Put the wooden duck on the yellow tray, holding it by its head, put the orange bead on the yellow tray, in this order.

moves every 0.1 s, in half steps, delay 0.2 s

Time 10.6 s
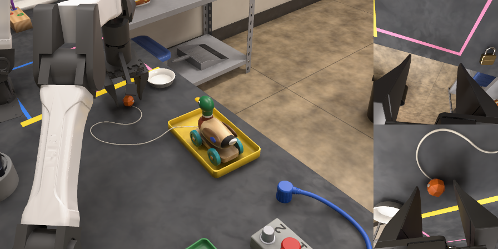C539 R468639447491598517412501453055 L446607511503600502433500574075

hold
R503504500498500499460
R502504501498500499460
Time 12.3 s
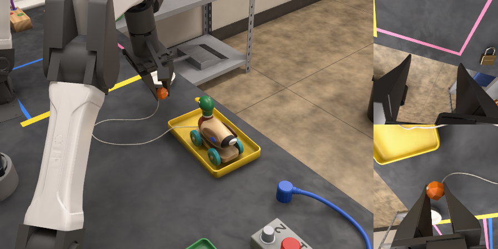C539 R492627433508600506414510450024 L446607511503600502433500574075

R543514473489498494500
R521508486
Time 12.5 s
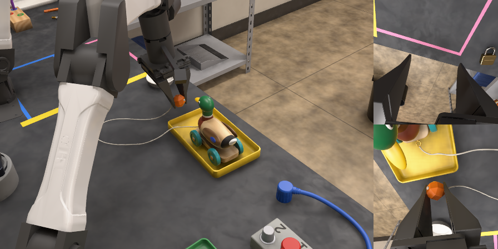C539 R501629428512599498415509449024 L446607511503600502433500574075

hold
hold
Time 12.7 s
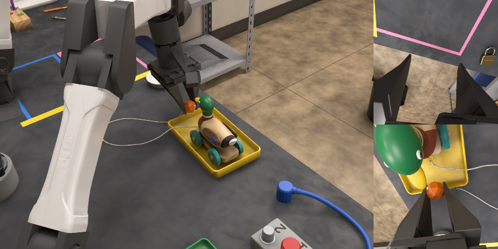C539 R505631425514599495415509448024 L446607511503600502433500574075

R506512492497504503500
R510522488496508505500
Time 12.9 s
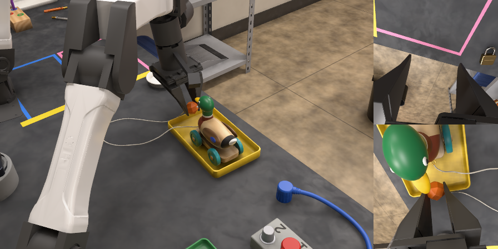C539 R506631425514599494415509448024 L446607511503600502433500574075

R509532486496510507500
R504536488496508507500
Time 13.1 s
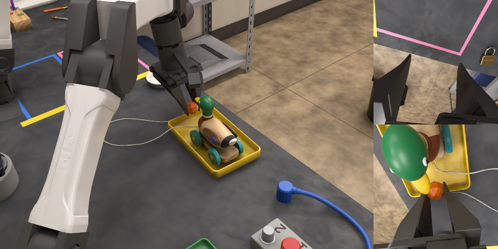C539 R506631424514599493415509449024 L446607511503600502433500574075

R502534494
R501528498
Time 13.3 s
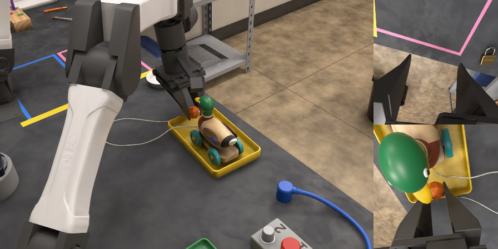C539 R507634423512599492413506451024 L446607511503600502433500574075

R500518500
R500510500500502500500
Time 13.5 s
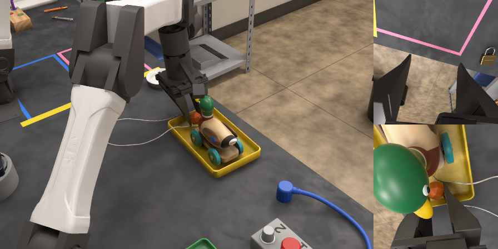C539 R507637422510599491412504453024 L446607511503600502433500574075

hold
hold
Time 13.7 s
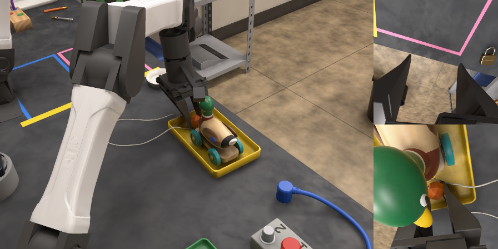C539 R508638422510599490412504453024 L446607511503600502433500574075

R497508503502502501511
hold
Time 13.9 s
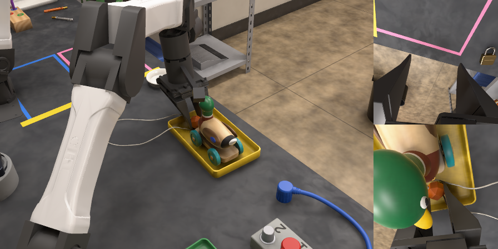C539 R508638422510599490412504453024 L446607511503600502433500574075

hold
hold
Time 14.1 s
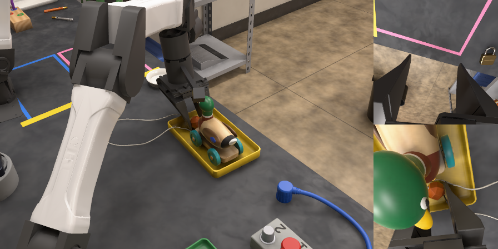C539 R508638422511599490412505453035 L446607511503600502433500574075

R496504505
R496492505
R498476506503502503500
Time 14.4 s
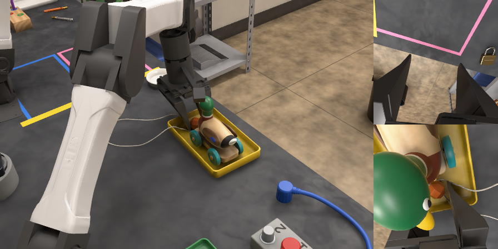C539 R508638422511599490412505453035 L446607511503600502433500574075

R496452507510502500500
R494434511515502497500
